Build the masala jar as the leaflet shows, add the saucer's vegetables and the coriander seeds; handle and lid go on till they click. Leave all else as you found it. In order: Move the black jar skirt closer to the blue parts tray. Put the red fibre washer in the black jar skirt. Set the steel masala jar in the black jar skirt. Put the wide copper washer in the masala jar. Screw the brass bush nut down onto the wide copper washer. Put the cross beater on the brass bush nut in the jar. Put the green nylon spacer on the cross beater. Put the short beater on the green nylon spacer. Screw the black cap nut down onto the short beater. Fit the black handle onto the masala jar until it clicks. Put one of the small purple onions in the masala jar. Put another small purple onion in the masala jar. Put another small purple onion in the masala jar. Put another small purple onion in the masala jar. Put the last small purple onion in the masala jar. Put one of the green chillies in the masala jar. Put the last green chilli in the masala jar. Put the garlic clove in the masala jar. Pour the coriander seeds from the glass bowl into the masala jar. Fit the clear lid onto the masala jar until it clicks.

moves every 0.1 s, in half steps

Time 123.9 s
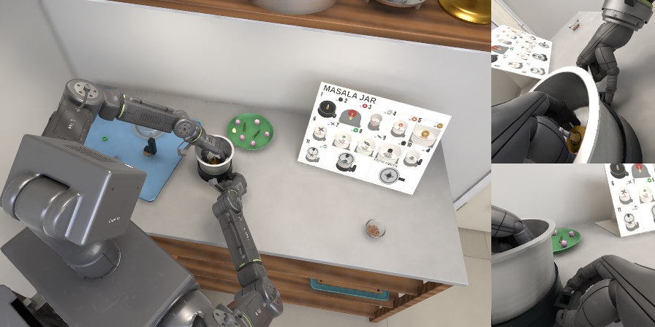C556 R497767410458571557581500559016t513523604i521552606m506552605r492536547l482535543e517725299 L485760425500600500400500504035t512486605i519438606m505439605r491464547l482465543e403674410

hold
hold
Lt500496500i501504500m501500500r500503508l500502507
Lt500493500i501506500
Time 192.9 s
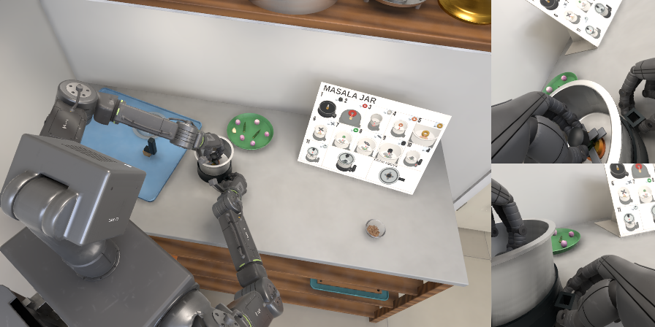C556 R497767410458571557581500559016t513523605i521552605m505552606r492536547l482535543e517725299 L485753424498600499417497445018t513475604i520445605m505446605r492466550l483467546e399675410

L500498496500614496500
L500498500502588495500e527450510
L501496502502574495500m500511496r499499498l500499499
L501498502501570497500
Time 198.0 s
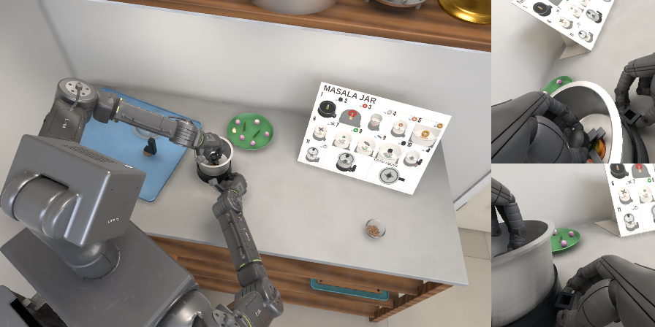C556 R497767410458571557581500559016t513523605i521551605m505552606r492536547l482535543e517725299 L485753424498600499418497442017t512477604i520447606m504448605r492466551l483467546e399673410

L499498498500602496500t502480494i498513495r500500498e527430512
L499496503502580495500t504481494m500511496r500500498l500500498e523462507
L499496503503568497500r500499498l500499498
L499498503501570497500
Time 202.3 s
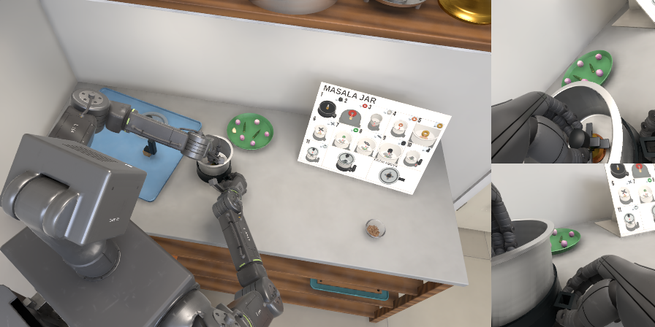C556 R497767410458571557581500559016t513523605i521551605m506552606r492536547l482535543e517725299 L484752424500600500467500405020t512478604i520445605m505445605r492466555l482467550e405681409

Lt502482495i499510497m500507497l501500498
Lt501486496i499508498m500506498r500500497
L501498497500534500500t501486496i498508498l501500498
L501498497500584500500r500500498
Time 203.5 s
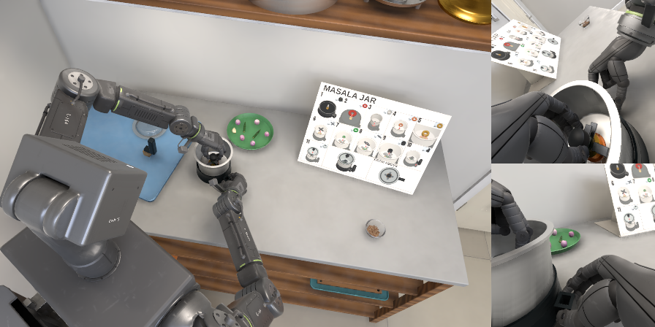C556 R497767410458571557581500559016t513523605i521551605m506552606r492536547l482535543e517725299 L484753424499600500400499495017t513476604i521446605m506446604r492466548l482466543e401667411

L500496500499606498500
L499496498498630496500m499508497r500499499l500499500
L498498496497648497500e594556490
L500496496496634495500
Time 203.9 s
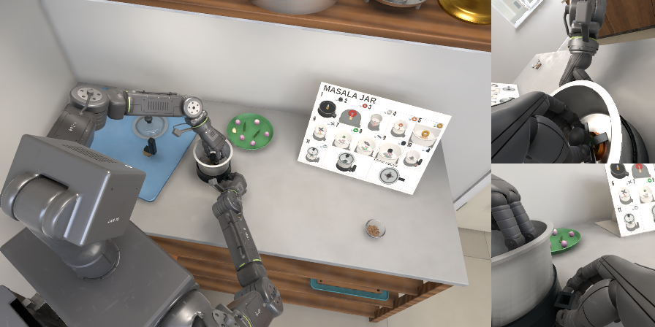C556 R497767410458571557581500559016t513523605i521551605m506552606r492536547l482535543e517725299 L484753425498600501417498555017t514476604i521445605m505446604r492465548l482465543e406678409

L502496495497592497500
L500496496497548499500t500481494r499499499
hold
hold
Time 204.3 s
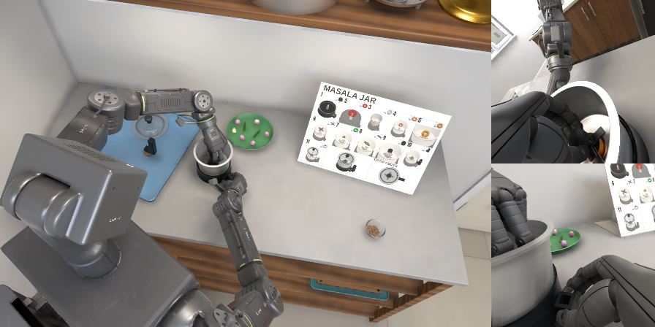C556 R497767410458571557581500559016t513523605i521551605m506552606r492536547l482535543e517725299 L484752425500600500444500583017t513476604i521446605m505446605r491464547l482465543e416681409

Lt500487496i498509498m500506498l500500499
hold
Lt500493498i499505499m500503499
L500496496500496500500t500499500i500501500m500501500l500500501
L500498496500470500500t500501500i501499500m500499500e476492505
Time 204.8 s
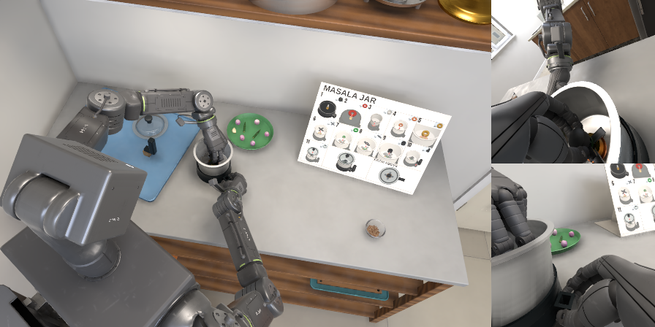C556 R497767410458571557581500559016t513523605i521551605m506552606r492536547l482535543e517725299 L485752424500600500444500583020t513477605i520445606m505445605r491464547l481465543e416681409

L498498496502426499500t500501500i500498500m500499500
Rt505519493i498491497 L499498498502388499500t500501499i500498499m500498499
L498498496500372500500i500498500m500498500e410464506
L499496498499370498500i500499500
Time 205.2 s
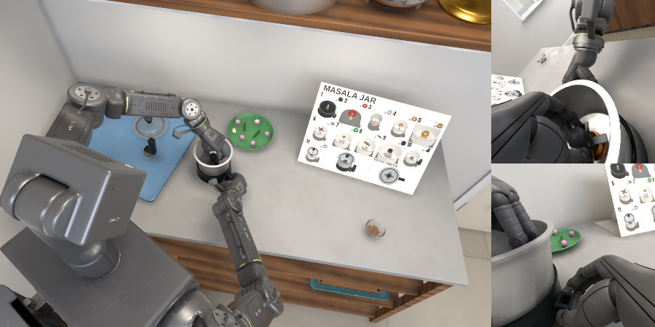C556 R497767410458571557581500559016t513524604i521552606m506553606r492536547l482535543e517725299 L484753425498600501409498540024t513478604i521442606m505443605r491464547l481465543e405677410

L500496496500384496500i500499500m500499500
L501494493500400496500
L502494490499416494500i500500499m500500499
L502494490497422495500i500501499m500501500
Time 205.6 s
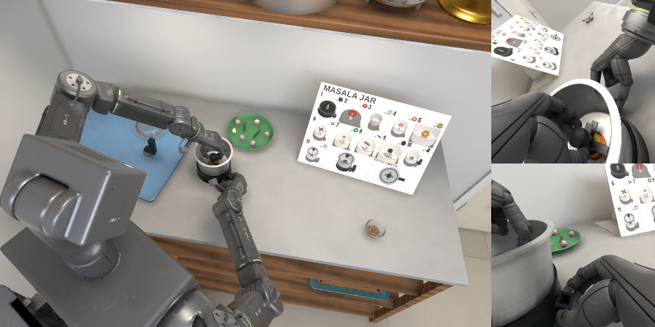C556 R497767410458571557581500559016t514524604i521552606m506552606r492536547l482535543e517725299 L484753425498600500401498486024t513479604i521442605m505442605r491464547l481465543e400668411

L502498490498408496500t500501501r500500501l501500501
L503496497501382497500m500500501r500501503l501501502
L503494501504358498500i500500501e515568489
L503492505505344497500
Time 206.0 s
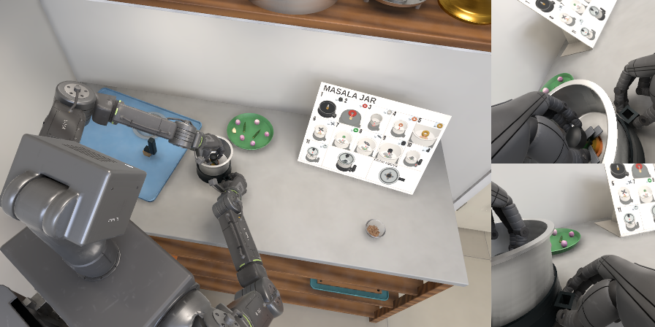C556 R497767410458571557581500559016t514524604i521552606m506553606r492536547l482535543e517725299 L484753424498600498427497431026t513480605i521442605m505441606r491465549l482466545e398675409

L502492504507368497500m500502499
L502494499505414497500r500500501l500500501
Li499500500r500500502
Lm500499500l500500502
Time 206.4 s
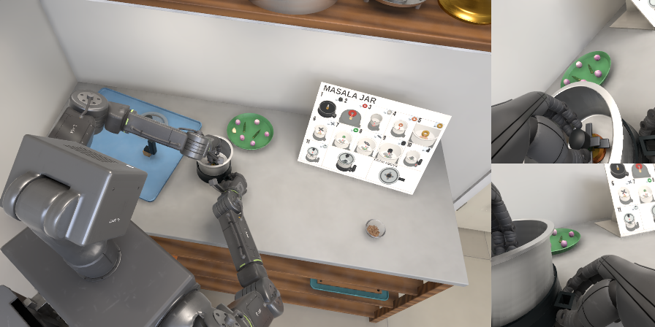C556 R497767410458571557581500559016t514524604i521552606m506553606r492536547l482535543e517725299 L484752424501600499467500406025t513480605i520442606m505443605r491465551l482466546e404682409

Ll500500502
Rt504519494m499490495 Lr500500502
Lt500499500i500502500m501500500r500501504l501501503
Lt500495500i500506500m501504500
L499498498
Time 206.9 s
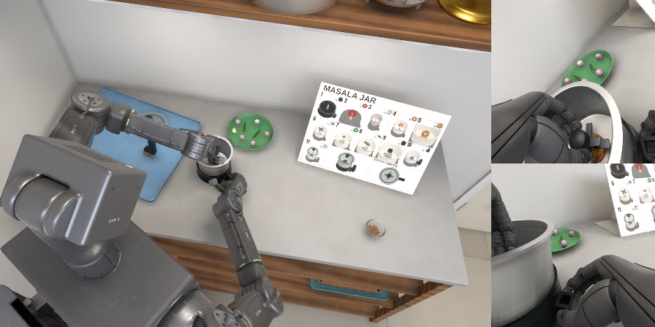C556 R497767410458571557581500559016t513523604i521552605m506552605r492536547l482535543e517725299 L484752424500600500468500405023t513479605i520444606m505443605r491466555l482467549e405682408

Lt500497500i500506500m500504500
Li500503499m499500500
Lt501490497i499506498m499503499r500500499l500500499
Lt502482494i498510496m500507497r500500497l500500498
Lt502477492i498512496m500509496l501500498
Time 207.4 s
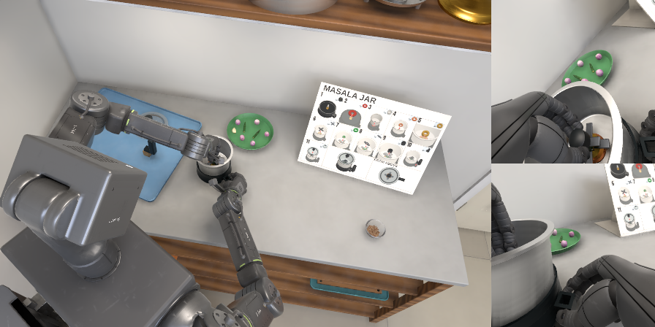C556 R497767410458571557581500559016t513523604i521552605m506552605r492536547l482535543e517725299 L484752424500600500468500405019t513477605i520446606m505446605r491466554l482467549e405682408

Ll501500498
L501498497500530500500i498512496r500500498l501499498
L501498497500578500500r500500498e458470504
L501498497500622500500r500500498l500500498
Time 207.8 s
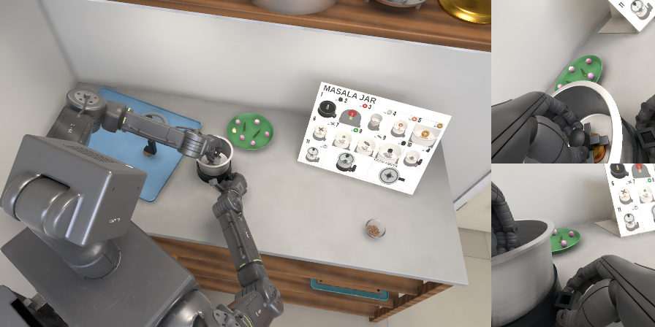C556 R497767410458571557581500559016t513523604i521552605m506552605r492536547l482535543e517725299 L485752424500600499448499415018t513476604i521446605m505446604r492466551l482466546e403681409

L497500495500646500500e460438509
L497498495499640498500r500500498l500500498
L498498496500618496500
L500498500500592496500t504481493i497513496m500511496r500499498l500499498e525444511
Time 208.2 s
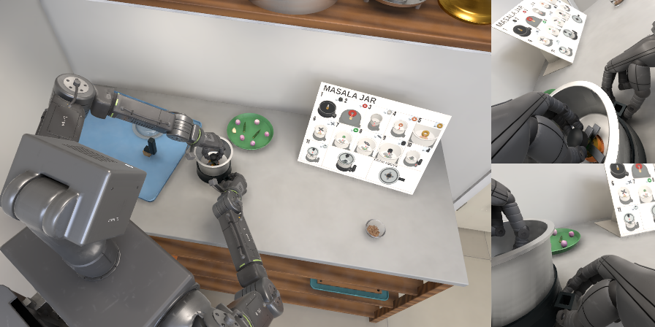C556 R497767410458571557581500559016t513523604i520551605m506552605r492536547l482535543e517725299 L484753424498600499406498466017t510475604i521446605m505444605r492466549l482467545e398670410

L501496502503576497500
L501496502501572497500
L501498502502586499500
L502498499499606498500m500509496r500499499l500499499
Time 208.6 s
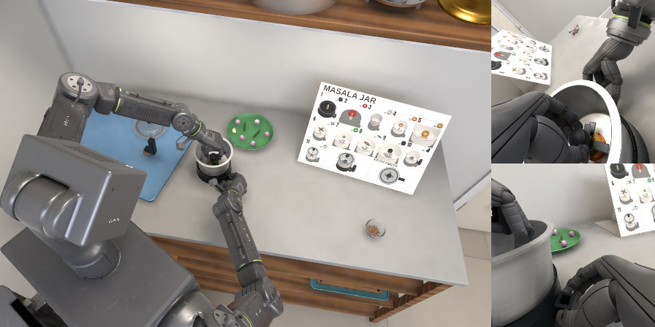C556 R497767410458571557581500559016t513523604i520551605m506552605r492536547l482535543e517725299 L484752425498600501400498507018t514475604i520445606m505446604r492465548l482466543e401670411

L501498497497626497500
L500498496497644497500e595552492
L501496493496632495500
L501496493497592497500t499481493i498515495m500509497r500499499
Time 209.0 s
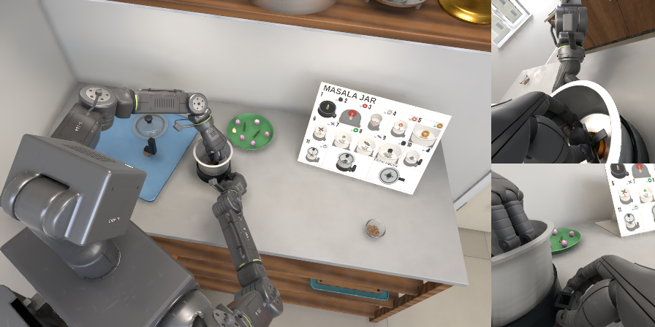C556 R497767410458571557581500559016t513523604i521551605m506552605r492536547l482535543e516725299 L484752425500600501434499576018t515475604i520445606m505446604r492464547l482465543e411678410

hold
hold
Lt500485496i498510497m500505498
Lt500486496
